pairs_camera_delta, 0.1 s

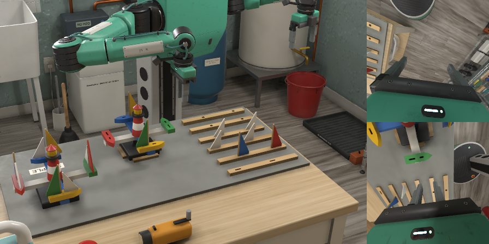R -2 -88 1862, -1 87 49, -40 -45 80, 28. L 465 -313 2111, -1 87 49, 78 -30 54, 110. Base. Camera 1833, 1 -88 -48

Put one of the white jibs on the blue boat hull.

R: position x=+52 y=+17 z=+6 rotation rx=-0.1 ry=+0.0 rz=-0.2 | L: position x=+0 y=+0 z=+0 | base forward=+0 left=+0 turn_left=+0.0
